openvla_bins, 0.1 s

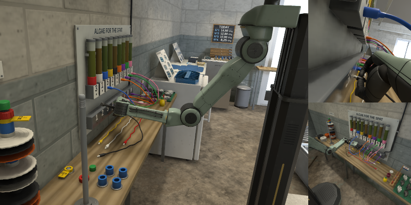R -231 54 1476, -38 52 76, 28 -72 63, 0, tips 20 46 128, 24 72 131, 8 54 76, -13 52 68. Camera 1400, 5 -95 -31

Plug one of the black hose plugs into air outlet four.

126 128 129 128 132 131 0 128 128 128 128 128 128 128 128 128 128 128 128
